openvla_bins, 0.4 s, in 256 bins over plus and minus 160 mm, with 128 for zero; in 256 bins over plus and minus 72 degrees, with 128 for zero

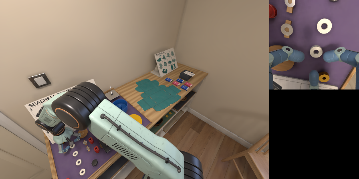R -403 341 638, 1 77 63, -89 29 -34, 37, tips 0 -27 133, 23 13 133, -23 13 133. Base. Camera 1570, 0 -77 -64

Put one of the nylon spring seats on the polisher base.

126 129 129 128 128 128 68 128 128 128 128 128 128 128 128 128 128 128 128
